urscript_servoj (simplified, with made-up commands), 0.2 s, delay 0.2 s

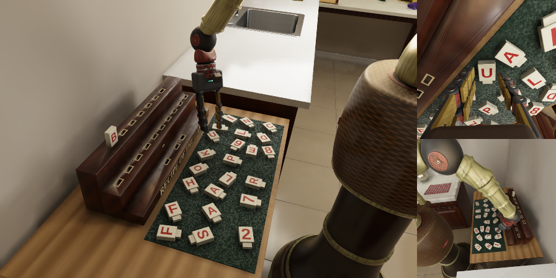R joints -17 45 34 70 20 46 30, 557 236 54, -30 16 -94, -47 -88 0, 42. Torso joints 412. Camera 76 970 645, 45 -67 -60, -81 -59 5
servoj([-0.3045, 0.7845, 0.5917, 1.2303, 0.3408, 0.8040, 0.5210])
rq_move(174)
set_torso([0.412])

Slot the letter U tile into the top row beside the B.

servoj([-0.3020, 0.8298, 0.5928, 1.2007, 0.3446, 0.7910, 0.5180])
rq_move(207)
